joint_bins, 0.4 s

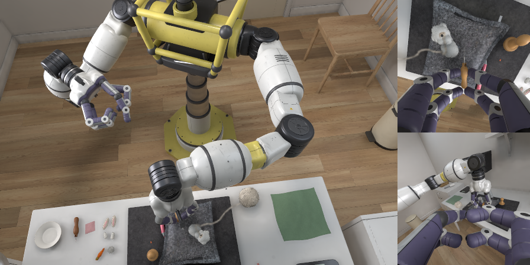R joints 52 21 -18 122 -97 79 -80, 621 -17 349, 23 93 -29, 92 -30 -24, 0, tips 0 0 235, 29 18 173, -29 18 173, -29 -18 173. L joints 95 30 -82 78 -88 101 3, 815 253 105, 0 0 -100, 70 -71 0, 16, tips 30 22 234, 29 -20 234, -29 -14 232, -29 14 232. Torso joints 445. Camera 1064 487 1218, -47 -22 -85, -37 93 -3

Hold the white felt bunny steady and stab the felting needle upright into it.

128 128 128 128 128 128 128 0 128 128 128 128 128 128 128 128 128 128 128 128 129 128 128 127 128 129 127 2 128 128 128 128 128 128 128 128 128 128 128 128 128
